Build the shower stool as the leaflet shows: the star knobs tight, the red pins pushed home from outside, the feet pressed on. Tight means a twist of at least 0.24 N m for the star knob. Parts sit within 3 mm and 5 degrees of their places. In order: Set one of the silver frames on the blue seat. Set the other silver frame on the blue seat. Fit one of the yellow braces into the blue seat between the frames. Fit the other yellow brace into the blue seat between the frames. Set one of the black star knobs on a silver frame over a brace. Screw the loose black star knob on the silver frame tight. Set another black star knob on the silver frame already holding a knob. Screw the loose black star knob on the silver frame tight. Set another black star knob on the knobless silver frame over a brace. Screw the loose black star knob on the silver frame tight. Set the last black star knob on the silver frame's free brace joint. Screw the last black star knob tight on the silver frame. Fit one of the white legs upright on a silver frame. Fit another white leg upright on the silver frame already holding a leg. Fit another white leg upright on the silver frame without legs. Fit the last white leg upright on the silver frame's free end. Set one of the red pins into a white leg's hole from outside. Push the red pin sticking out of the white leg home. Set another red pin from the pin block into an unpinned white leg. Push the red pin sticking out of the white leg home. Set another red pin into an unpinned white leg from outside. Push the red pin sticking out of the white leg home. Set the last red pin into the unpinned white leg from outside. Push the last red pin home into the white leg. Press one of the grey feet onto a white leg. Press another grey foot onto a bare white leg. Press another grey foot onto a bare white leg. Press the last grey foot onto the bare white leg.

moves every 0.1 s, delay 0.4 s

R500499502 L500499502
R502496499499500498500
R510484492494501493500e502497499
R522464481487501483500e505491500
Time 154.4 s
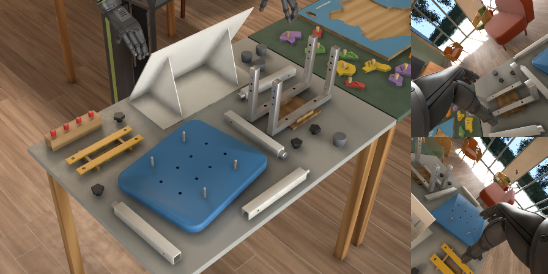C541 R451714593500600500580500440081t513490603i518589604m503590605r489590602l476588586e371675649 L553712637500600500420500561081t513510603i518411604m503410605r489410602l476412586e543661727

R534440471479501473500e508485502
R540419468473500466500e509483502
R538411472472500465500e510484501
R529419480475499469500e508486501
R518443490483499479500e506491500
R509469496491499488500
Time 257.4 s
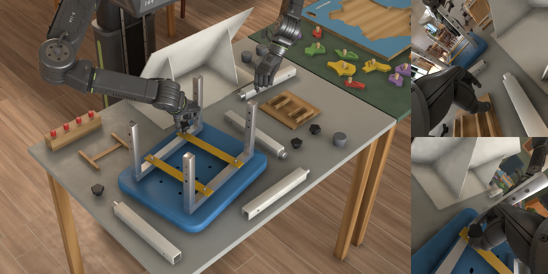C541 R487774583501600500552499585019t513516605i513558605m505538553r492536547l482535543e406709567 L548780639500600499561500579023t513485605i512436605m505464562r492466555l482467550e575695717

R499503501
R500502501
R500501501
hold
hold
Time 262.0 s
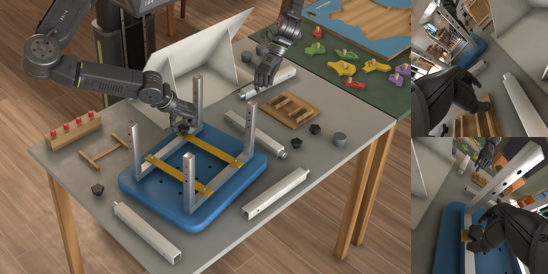C541 R487776583501600500595499532032t512508605i513568605m505537558r492535551l482533546e395707569 L548780639500600499561500579023t513485605i513436605m505464562r492466555l482467550e575695717

R499500500500492500500
R499501500500487501500
R499500500499482501500
R499500500499479500500
R499499500500477500500
R499499500500476500500
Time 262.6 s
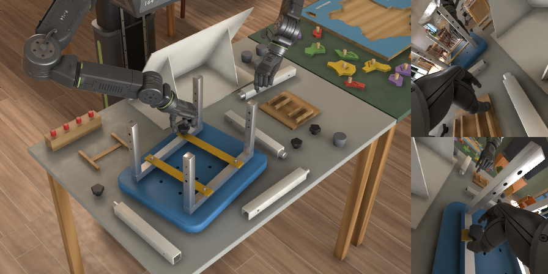C541 R487776582501600500594499535030t513510605i513568605m505537562r492534555l482533550e396707569 L548780639500600499561500579023t513485605i513436605m505464562r492466555l482467550e575695717

R499499501500476500500
R499499501500477500500
R499499501500477500500
R499499501500480500500
R499500501500483500500
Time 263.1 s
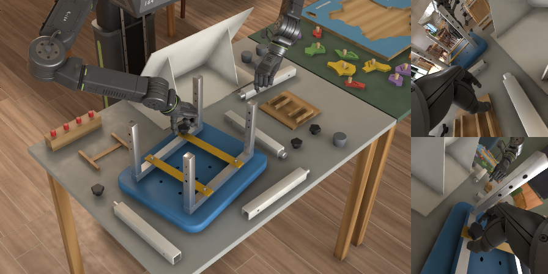C541 R487776582500600500579500561030t513510605i513568605m505537562r492534555l482533550e400708568 L548780639500600499561500579023t513485605i513436605m505464562r492466555l482467550e575695717

R499500500500489500500
hold
hold
R499499501
hold
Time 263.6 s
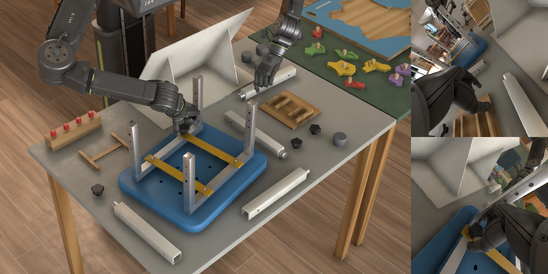C541 R486776582501600500556500583030t513510605i513568605m505537562r492534555l482533550e405710567 L548780639500600499561500579023t513485605i513436605m505464562r492466555l482467550e575695717

hold
Rt500503500i500497500
Rt500505500i500495500
hold
Rt500505500i500495500
Rt500505500i500495500
Rt500505500i500495500
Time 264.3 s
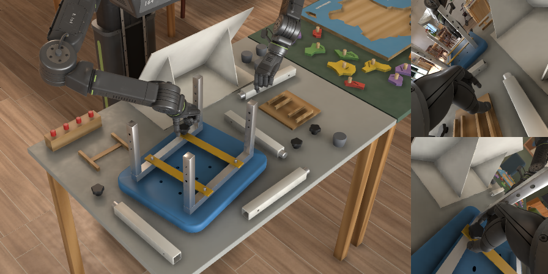C541 R486776582500600500552500585028t513511605i513567605m505537562r492534555l482533550e406710567 L548780639500600499561500579023t513485605i513436605m505464562r492466555l482467550e575695717

Rt500505500i499500500
Rt500503499i500497499
Rt501508498i501491498m500500498r500500499l500500499
Rt501514497i502485497m500500497r500500497l500500498
Rt501515496i502484496l501500498
Rm500500497l501500498
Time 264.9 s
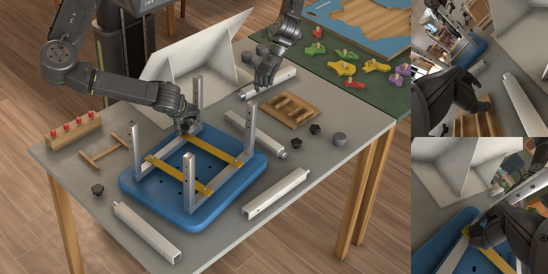C541 R486776582500600500552500585019t513518605i513562605m505537562r492534555l482533550e406710567 L548780639500600499561500579023t513485605i513436605m505464562r492466555l482467550e575695717

Rr500500498l501501498
Rm500500497r500500498l500500498
Rr500500498l500500498
hold
Rm500500498r500500498l500500498
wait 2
Rm500501498r500501498l500501499
hold
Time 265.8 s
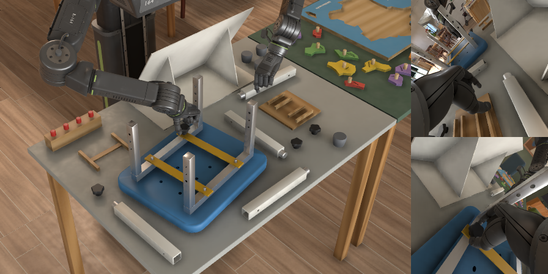C541 R486776582500600500552500585017t513519604i513560605m505537556r492534550l482533545e406710567 L548780639500600499561500579023t513485605i513436605m505464562r492466555l482467550e575695718

hold
hold
hold
Ri502484496r499501499l500501500
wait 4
R499499500
hold
hold
Rt501513497i502487497m500500501r500500501
Rt500499500i500501500l500500501
Rt499495500i500505500m500500502r500499502l500499502
Rt495496500i504503500m500500502
Rt489499500i511500500m500500502r500500502
Rt485504500i515495500m500500502l501500501
Rt486507500i513493500r500500501l501500501
Rt495509500i505492499m500500502r500500501
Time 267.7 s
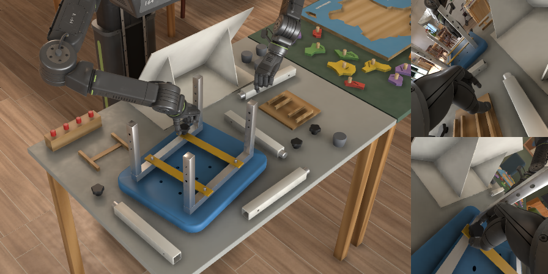C541 R486776582500600500552500585021t513517604i513563605m505538554r491535548l481535544e406710567 L548780639500600499561500579023t513485605i513436605m505464562r492466555l482467550e575695717

Rt505513499i497488498l500500501
Rt511517498i491484496
Rt514511499r500500501l500500501
Ri492487496
Rt513511498
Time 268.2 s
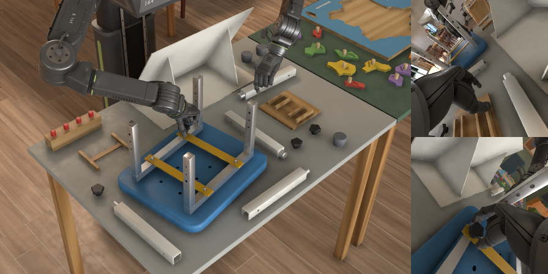C541 R486776582500600500552500585017t496519605i529559605m505538557r491535550l482534546e406710567 L548780639500600499561500579023t513485605i513436605m505464562r492466555l482467550e575695717

Rt513512497i492487495
Rt513513497i491487495
Rt514514496i491486495m500500501
Rt514515495i492485495
Rt513516495i494484495
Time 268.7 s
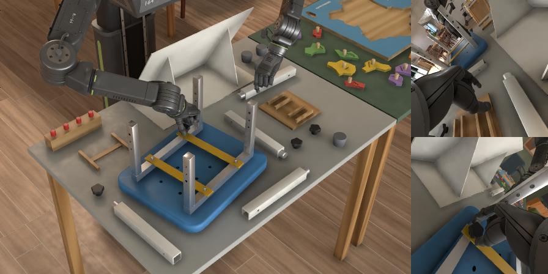C541 R486776582500600500552500585012t501523605i527556605m505538558r491535552l482534547e406710567 L548780639500600499561500579023t513485605i513436605m505464562r492466555l482467550e575695717

hold
Rt504500500i497499500
Rt501498500i498502500
Rt501496500i499504500
Rt498497500i502502500
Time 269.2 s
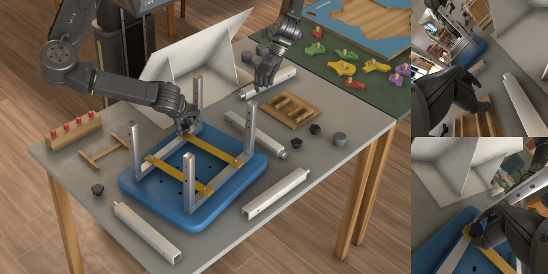C541 R486776582500600500552500585018t510519605i515561605m505538559r491535552l482534547e406710567 L548780639500600499561500579023t513485605i513436605m505464562r492466555l482467550e575695717

Rt491499500i508500500
Rt484503500i514497500
Rt483507500i515494500
Rt490508499i510492499
Rt501512499i501489498
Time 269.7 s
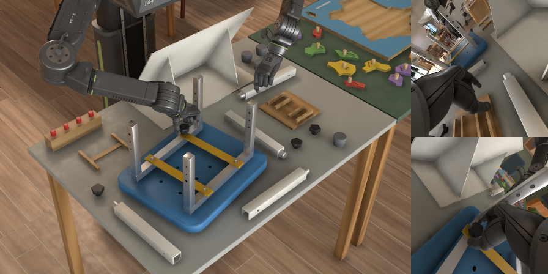C541 R486776582500600500552500585023t515516605i512564605m505538559r491535552l482534547e406710567 L548780639500600499561500579023t513485605i513436605m505464562r492466555l482467550e575695717

Rt509515499i494485497
Rt511515498i491484496
Rt513510499i492487496
Rt513510499i492488496
Rt514511498
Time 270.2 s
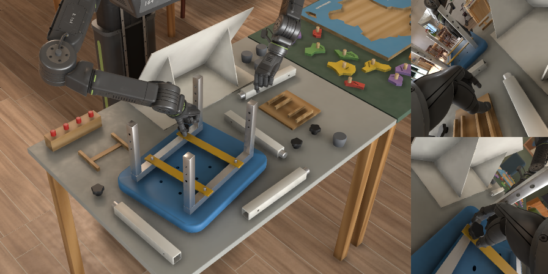C541 R486776582500600500552500585011t497524604i529556605m505538559r491535552l482534547e406710567 L548780639500600499561500579023t513485605i513436605m505464562r492466555l482467550e575695717

Rt514512497i492487495
Rt514513496i492487495
Ri492486495
Rt512516495i493485495
Rt511517495i495484495
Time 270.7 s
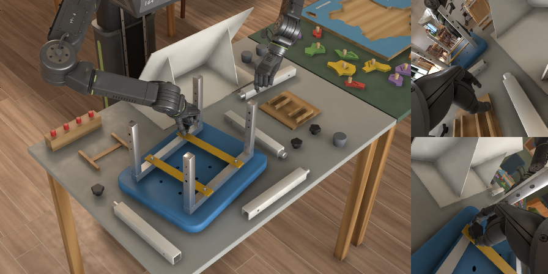C541 R486776582500600500552500585012t501523605i525556605m505538559r491535552l482534547e406710567 L548780639500600499561500579023t513485605i513436605m505464562r492466555l482467550e575695717

hold
Rt503498499i498501500
Rt501495499i499504500
Rt499495500
Rt494497500i505502500
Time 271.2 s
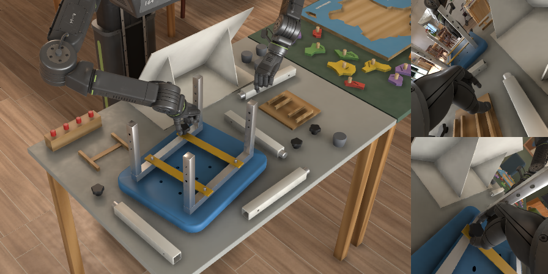C541 R486776582500600500552500585017t512519605i514560605m505538559r491535552l482534547e406710567 L548780639500600499561500579023t513485605i513436605m505464562r492466555l482467550e575695718

Rt487501500i512499500
Rt483506500i516495500
Rt487508500i513493500
Rt496510500i505491499
Rt506514499i496487497
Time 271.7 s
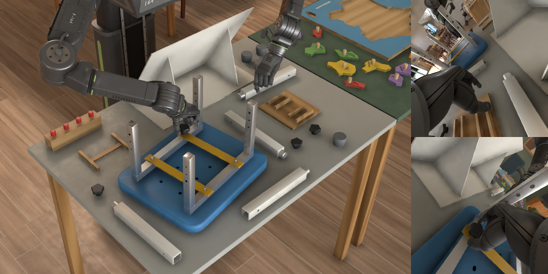C541 R486776582500600500552500585024t513514604i513564605m505538559r491535552l482534547e406710567 L548780639500600499561500579023t513485605i513436605m505464562r492466555l482467550e575695717

Rt511516498i491484496
Rt513511499i492486496
Ri492487496
Rt513511498i492487496
Rt513512497i491487495
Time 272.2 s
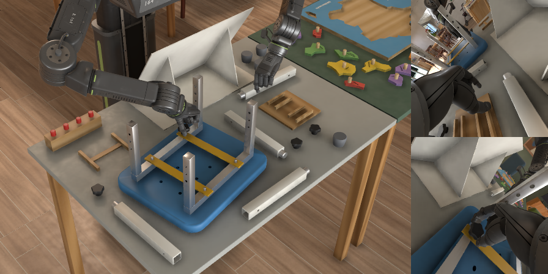C541 R486776582500600500552500585011t497523605i529556605m505538559r491535552l482534547e406710567 L548780639500600499561500579023t513485605i513436605m505464562r492466555l482467550e575695717

R499500500t514513496i492487495
Rt514514496i492486495
Rt513515495i493485495
Rt511517495i494483495
Rt510518495
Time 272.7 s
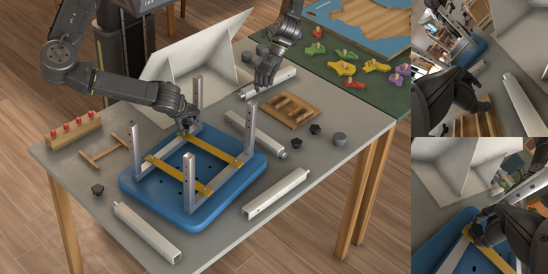C541 R486776582500600500552500585014t503521605i523558605m505538559r491535552l482534547e406710567 L548780639500600499561500579023t513485605i513436605m505464562r492466555l482467550e575695717

Rt503500500i497500500
Rt501497499i498502500
Rt500496500i499503500
Rt496497500i503502500
Rt490499500i510500500
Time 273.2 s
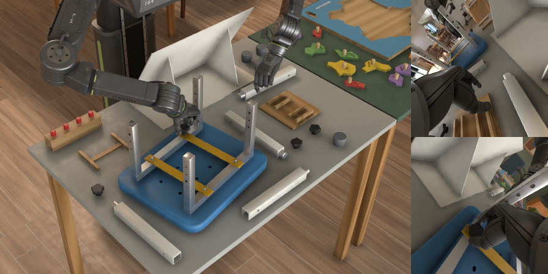C541 R486776582500600500552500585018t515519605i512561605m505538559r491535552l482534547e406710567 L548780639500600499561500579023t513485605i513436605m505464562r492466555l482467550e575695717

Rt484504500i515496500
Rt484507500i515493500
Rt492509500i508492500
Rt502512499i499488498
Rt510516498i492485496
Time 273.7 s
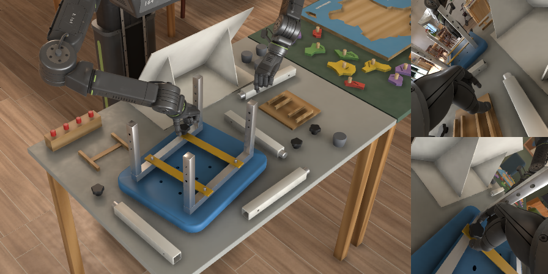C541 R486776582500600500552500585024t508515605i518564606m505538559r491535552l482534547e406710567 L548780639500600499561500579023t513485605i513436605m505464562r492466555l482467550e575695717

Rt511515498i491484495
Rt513510499i492487496
Rt514510499
Rt514511498i492487496
Rt513512497i492487495
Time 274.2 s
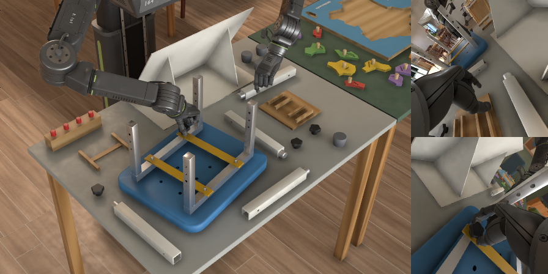C541 R486776582500600500552500585009t498526604i528555605m505538559r491535552l482534547e406710567 L548780639500600499561500579023t513485605i513436605m505464562r492466555l482467550e575695717

Rt513513496i492486495
Rt513515495i493485495
Ri494484495
Rt510517495i496483495
hold
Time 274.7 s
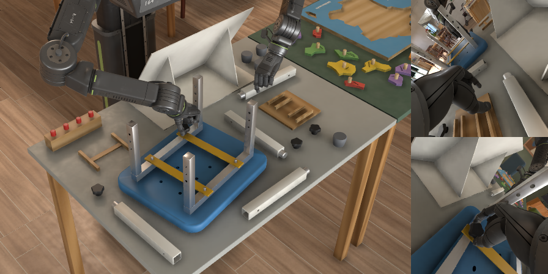C541 R486776582500600500552500585015t505521605i522559606m505538559r491535552l482534547e406710567 L548780639500600499561500579023t513485605i513436605m505464562r492466555l482467550e575695717

Rt502497500i498502500
Rt501495500i499504500
Rt498495500i500504500
Rt492497500i507502500
Rt485502500i513498500
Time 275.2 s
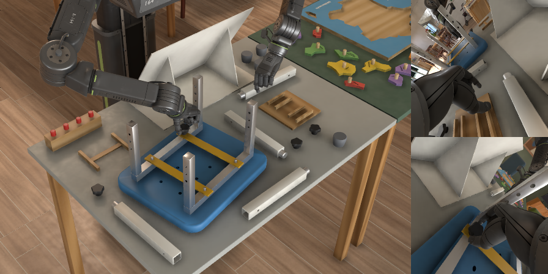C541 R486776582500600500552500585017t515520605i512561605m505538559r491535552l482534547e406710567 L548780639500600499561500579023t513485605i513436605m505464562r492466555l482467550e575695718

Rt483506499i516494499
Rt488508499i511492499
Rt498511500i503490499
Rt507514500i494486498
Rt511516498i491484496
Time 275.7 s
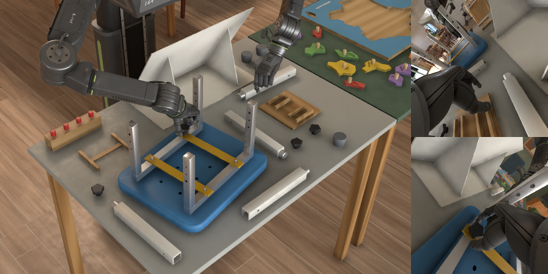C541 R486776582500600500552500585023t504516605i522564606m505538559r491535552l482534547e406710567 L548780639500600499561500579023t513485605i513436605m505464562r492466555l482467550e575695717

Rt513511499i492487496
hold
Rt513510498i492487496
Rt514511497i492487495
Rt514512496i492487495
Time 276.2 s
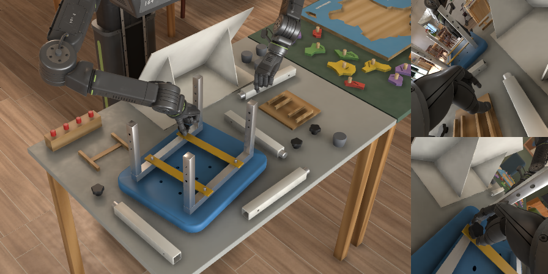C541 R486776582500600500552500585009t499525605i527555605m505538559r491535552l482534547e406710567 L548780639500600499561500579023t513485605i513436605m505464562r492466555l482467550e575695717

Rt514514496i493486495
Rt512515495i493485495
Rt511516495
Rt509517495
Rt503499500i497500500
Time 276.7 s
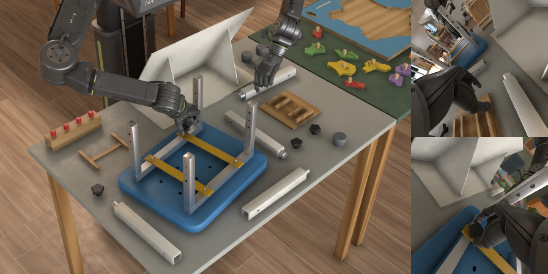C541 R486776582500600500552500585015t506521605i521559605m505538559r491535552l482534547e406710567 L548780639500600499561500579023t513485605i513436605m505464562r492466555l482467550e575695717

Rt502496500i498503500
Rt500495500i498504500
Rt496497500i504502500
Rt488500500i511499500
Rt483505500i516495500
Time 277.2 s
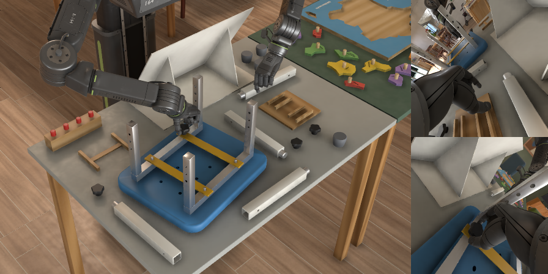C541 R486776582500600500552500585019t514518605i513562605m505538559r491535552l482534547e406710567 L548780639500600499561500579023t513485605i513436605m505464562r492466555l482467550e575695718

Rt484507500i514493500
Rt494509499i506491499
Rt505514499i497488498
Rt512517498i492484496
Rt514511499i492486496
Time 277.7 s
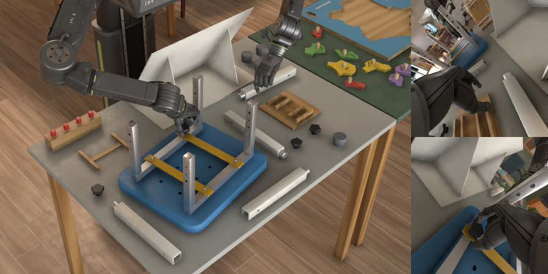C541 R486776582500600500552500585021t500517605i525562605m505538559r491535552l482534547e406710567 L548780639500600499561500579023t513485605i513436605m505464562r492466555l482467550e575695717

Ri492487496
Ri491487496
Rt513512497i491487495
Rt513513496i491486495
Rt513515496i492486495
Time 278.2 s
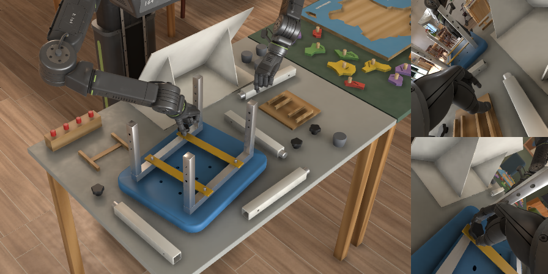C541 R486776582500600500552500585010t500524605i528555605m505538559r491535552l482534547e406710567 L548780639500600499561500579023t513485605i513436605m505464562r492466555l482467550e575695717

Rt512516495i493484495
Rt510517495
Rt509517494i498483495
Rt503500499i498500500
Rt501497500i498502500
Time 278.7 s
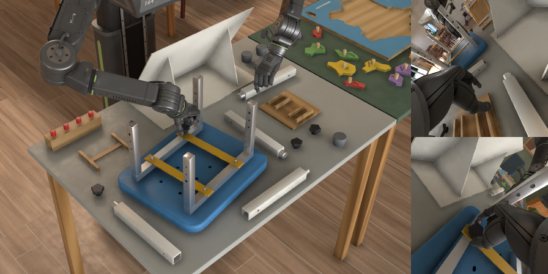C541 R486776582500600500552500585017t508520605i518560606m505538559r491535552l482534547e406710567 L548780639500600499561500579023t513485605i513436605m505464562r492466555l482467550e575695717

Rt500495500i498504500
Rt497496500i501503500
Rt491499500i508500500
Rt485503500i515496500
Rt484507500i516493500
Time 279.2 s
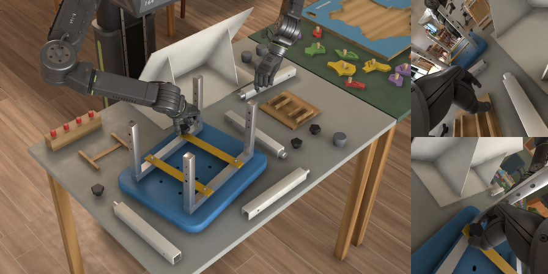C541 R486776582500600500552500585021t515517605i512563606m505538559r491535552l482534547e406710567 L548780639500600499561500579023t513485605i513436605m505464562r492466555l482467550e575695718

Rt490508499i510492499
Rt500512499i500490498
Rt509515499i493486497
Rt511516498i491484496
Rt513510499i493487496
